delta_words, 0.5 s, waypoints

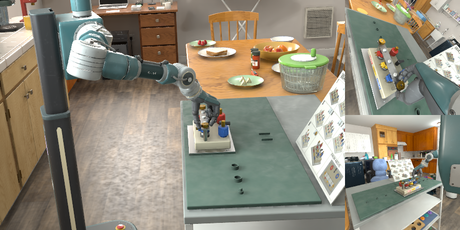R 76 630 1523, -1 100 0, 80 1 60, 31, tips 15 24 125, 24 69 126, 6 70 126, -10 40 66, -21 39 60. Base. Camera 1548, -2 36 93, 100 5 0

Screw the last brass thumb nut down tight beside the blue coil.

R near 1 ccw 48 close 1t500500500i500500500m500500500r500500499l500500500 B500500500
